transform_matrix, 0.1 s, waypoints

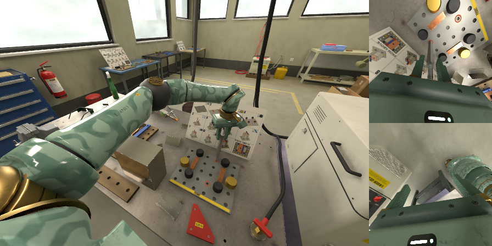R 267 -480 252, -1 0 -100, -91 42 1, 110. L 612 135 199, 0 0 -100, -67 74 0, 30. Base. Head 33 37. Camera 151 48 607, 67 44 -60, 55 -84 0
right matrix: -0.420 -0.907 -0.011 0.267 -0.907 0.420 0.002 -0.480 0.003 0.011 -1.000 0.252; gripper: 0.110
left matrix: -0.742 -0.670 -0.001 0.612 -0.670 0.742 -0.001 0.135 0.002 0.000 -1.000 0.199; gripper: 0.030
base: 0.000 0.000 0.000
head: 0.580 0.646

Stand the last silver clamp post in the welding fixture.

right matrix: -0.409 -0.912 -0.006 0.266 -0.912 0.409 -0.002 -0.480 0.004 0.004 -1.000 0.252
left matrix: -0.662 -0.750 -0.002 0.612 -0.750 0.662 -0.001 0.134 0.002 0.001 -1.000 0.203
base: 0.000 -0.001 0.001
